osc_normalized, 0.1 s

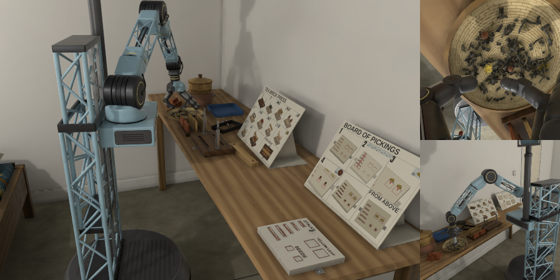R 277 740 827, 7 -3 -100, 95 -30 7, 35, tips 0 -32 156, 30 121 160, 0 27 160, -30 124 157. Base. Camera 249 -1472 1520, 9 92 -38, 100 -10 1

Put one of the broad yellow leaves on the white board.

[0.003, 0.003, -0.017, -0.003, -0.008, -0.119, 0.63, 0.000, 0.013, 0.001, 0.000, 0.000, 0.000, 0.000, -0.009, 0.003, 0.000, 0.000, 0.000, 0.000, 0.000, 0.000]
